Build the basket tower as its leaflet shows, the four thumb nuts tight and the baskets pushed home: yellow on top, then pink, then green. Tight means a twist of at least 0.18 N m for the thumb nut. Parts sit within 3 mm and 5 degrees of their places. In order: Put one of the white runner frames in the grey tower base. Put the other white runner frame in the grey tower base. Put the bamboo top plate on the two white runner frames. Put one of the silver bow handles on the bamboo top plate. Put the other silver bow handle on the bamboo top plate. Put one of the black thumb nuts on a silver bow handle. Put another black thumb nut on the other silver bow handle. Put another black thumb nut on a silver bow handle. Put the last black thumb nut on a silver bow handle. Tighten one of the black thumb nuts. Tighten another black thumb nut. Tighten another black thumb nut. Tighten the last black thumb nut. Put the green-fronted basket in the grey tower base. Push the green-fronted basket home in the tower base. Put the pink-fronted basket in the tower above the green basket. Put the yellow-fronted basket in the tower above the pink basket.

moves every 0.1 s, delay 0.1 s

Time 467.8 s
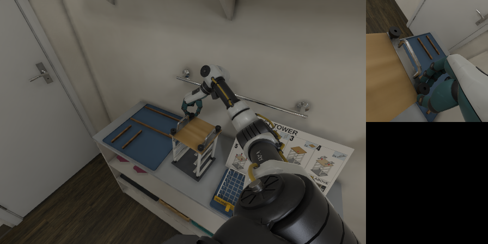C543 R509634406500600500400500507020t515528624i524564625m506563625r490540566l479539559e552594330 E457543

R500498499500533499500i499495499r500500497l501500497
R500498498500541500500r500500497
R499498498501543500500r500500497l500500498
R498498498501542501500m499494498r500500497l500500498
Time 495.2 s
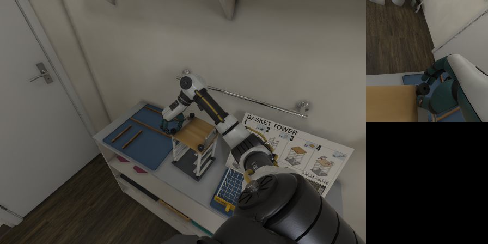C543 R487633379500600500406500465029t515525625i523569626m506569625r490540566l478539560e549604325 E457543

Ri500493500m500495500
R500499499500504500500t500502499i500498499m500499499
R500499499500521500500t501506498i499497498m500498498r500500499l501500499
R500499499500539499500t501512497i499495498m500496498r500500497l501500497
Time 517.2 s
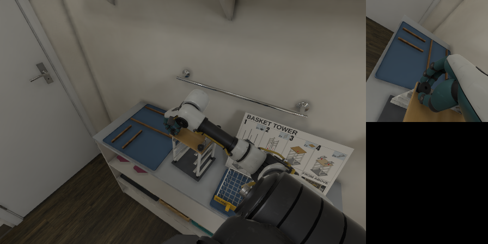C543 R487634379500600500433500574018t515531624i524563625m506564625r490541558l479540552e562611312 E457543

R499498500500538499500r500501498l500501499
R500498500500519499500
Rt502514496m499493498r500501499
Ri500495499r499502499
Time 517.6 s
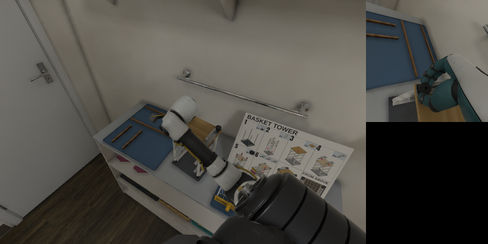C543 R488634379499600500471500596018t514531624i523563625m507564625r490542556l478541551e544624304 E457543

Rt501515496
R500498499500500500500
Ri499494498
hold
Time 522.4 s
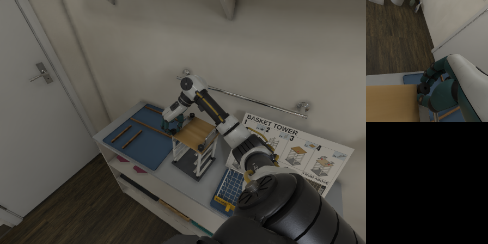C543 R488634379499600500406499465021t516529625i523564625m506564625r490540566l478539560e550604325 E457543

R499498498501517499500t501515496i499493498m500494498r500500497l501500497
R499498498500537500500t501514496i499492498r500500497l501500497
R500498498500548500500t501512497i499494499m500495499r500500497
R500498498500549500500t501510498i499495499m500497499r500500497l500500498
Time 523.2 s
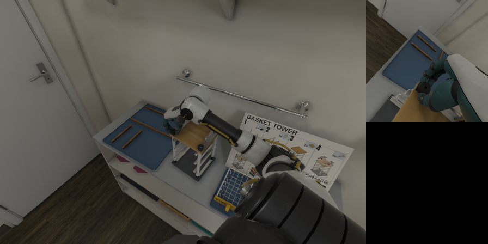C543 R487634379501600500417501555018t515530625i524563625m506564625r491540559l479539553e564607314 E457543

R499498500500551500500r499501499
R499498499500536499500r499501499l500501499
R499498499500517499500
hold
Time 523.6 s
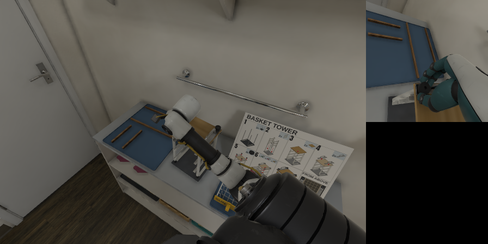C543 R488634379499600500467500594018t515530625i524563625m507563625r490541557l479540552e545624305 E457543

Rt504515496m499494498r500501499l500501499
hold
Rt502509498i499496499m500496499
Rt499501500i500499500m501500500r500500501l500499501
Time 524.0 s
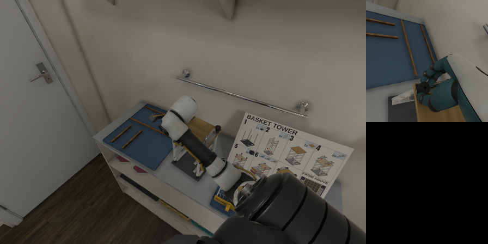C543 R488634379500600500470500596018t516530625i524564625m506563624r490542556l478542551e543624304 E457543

R499498499500492500500t499498500i500501500m501502500r500499501
R499498500500473500500t499496500i500504500m500504500
R500499499500456499500m500504500
R500499499500450500500m500502500
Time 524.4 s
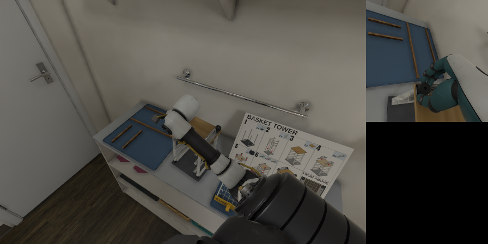C543 R488634379500600500456500590023t515527625i524565626m507565625r490541557l478541552e550621307 E457543

R500498498500450501500t500498500m500501500r500500502l501500502
R499498499499450501500t500499500r500499504
R498498499499451501500r500498504l501499505
R498498499500451501500t500507500i500494500m500496501r500500507l500498506
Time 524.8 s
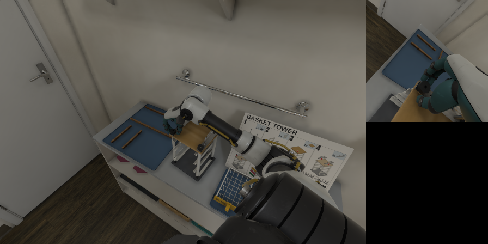C543 R487634379501600500408501540028t515525625i524568626m507567625r490541559l478541553e564605316 E457543

R498498499500449501500
R499498499500454501500m500495500r500501504
R499498499499472501500t500503499i500498499m499499499r500500501
R499498499500490500500t500509496i499497498m499498498r500500498l501501499
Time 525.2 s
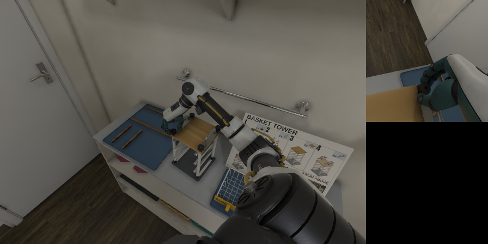C543 R488634379500600500404500474020t516529625i524564626m507564626r490540566l478539559e552604324 E457543

Rt500514495i499495498m499496498r500500497l501501497
R500498498500507499500t499515495m500495498r500500497
R500498499500526499500i499494498r500500497l501500497
R499498499500543500500m500495498r500500497
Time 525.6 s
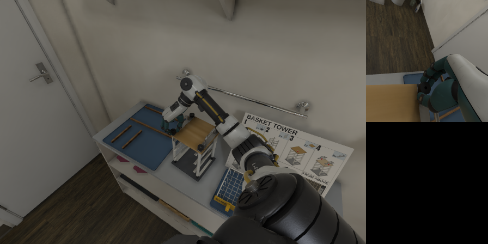C543 R487634379500600500405500468018t516530624i524563625m506564625r490540563l479540557e550604324 E457543

R499498499501549500500r500500497l500500498
R499498499501548500500r500500497l500500498
R499498499501549500500m500494498l500500498
R499498500500550500500r500501497l500501498
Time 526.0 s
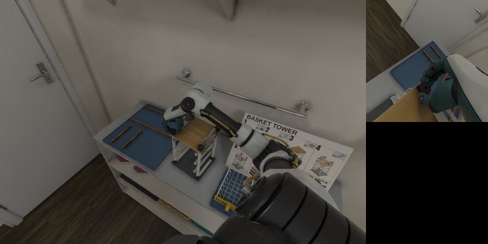C543 R487634379501600500405501530018t515531624i524563625m506564625r490540560l479540554e564604318 E457543

R499498500500551500500
R499497500501552500500
R499497500501546500500t501509498i499497499m500496498
R499497500500528499500t500502500i500499500m500499500r500500501
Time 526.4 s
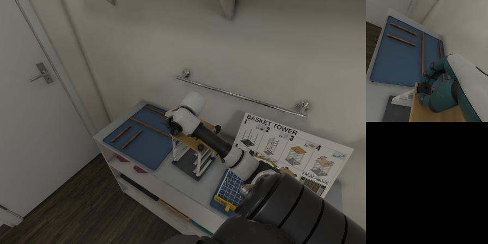C543 R487634379499600500448500585018t515531624i524563625m506564625r490541557l479540552e553619308 E457543

R500498500500503499500t500499500i500502500m500502500
R501498500500476499500t501497500i500504500m500503500
R501499500500457499500
R501498499500450499500i500502500
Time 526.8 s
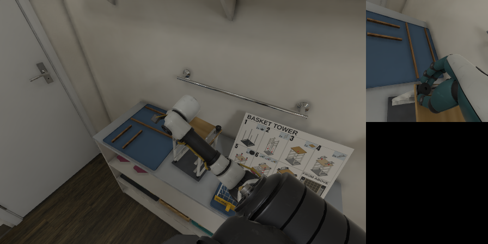C543 R488634379500600500457500590022t515528624i524564625m507566625r491541558l479540552e550621306 E457543

R500499498500449500500l500499501
R498499498499450501500t500499500r500500502l500499504
R498498499499451501500
R498497499499451501500t500505500i500502500m500496500r500499507l500499506
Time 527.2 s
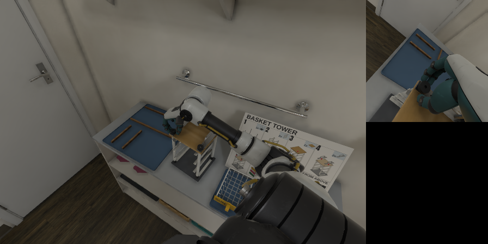C543 R487634379501600500409501542025t515527624i524567625m507568625r491541559l478540553e564605316 E457543

R499498499500449501500t500505500
R499498499500453501500m500496500
R499498499499470501500t500501500m500499500
R499498498499489500500t500506498i500497500m500497499r499501499l501501499
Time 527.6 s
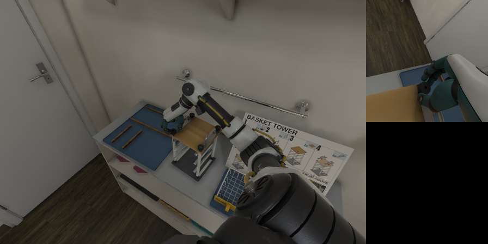C543 R488634379500600501403500475022t515530624i524569625m507565625r491540565l478539559e553604324 E457543

Rt499510497i499495499m500496498r500500497l501501497
R500498498500505500500t499509498i499496500m500497499
R499498498500523500500t499504499i499500500m500499499r500500497l501500497
R499498499501541499500t499505498i500501500m500498499r500500497l500500498
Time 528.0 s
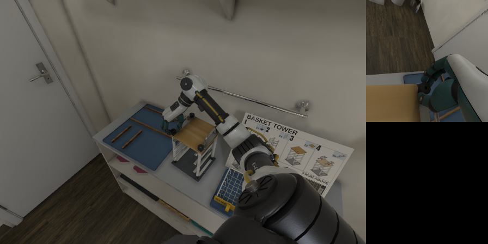C543 R488634379500600500405500467019t516531624i523565624m507565625r490540563l479540557e550604324 E457543

R500498498501549500500t500506498m499497499l500500498
R499498498500549501500t502508498i500497499r500500497l500500498
R498498498500549501500t503508498i500496499m500496499l500501498
R497498498501551500500t503509498i500495499r500501497l500501498
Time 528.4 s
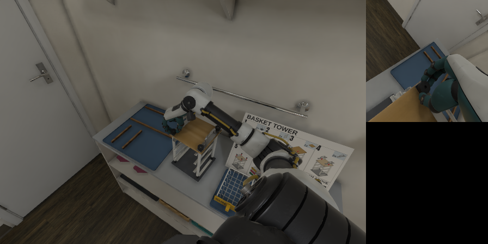C543 R488634379501600500404501528019t513532623i523567625m506564625r490540560l479540554e564603318 E457543

R497498498501552500500t504510497m500495498l500501498
R498498499501553500500t504512497i499495499m500494498l500501498
R498498499500548500500i499495499r499501499
R497498499500531499500l500501499
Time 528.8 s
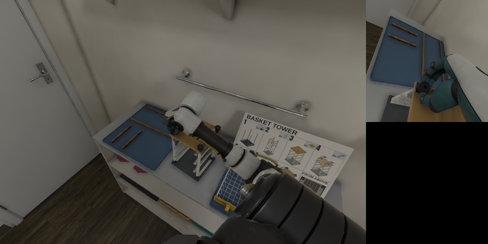C543 R487634379500600500446500584017t514532624i524565624m506563624r491541557l478541552e554618308 E457543

R498498499500513499500r499501499
Rr500502499
Rt505513496
R498498499t504512497m499496499
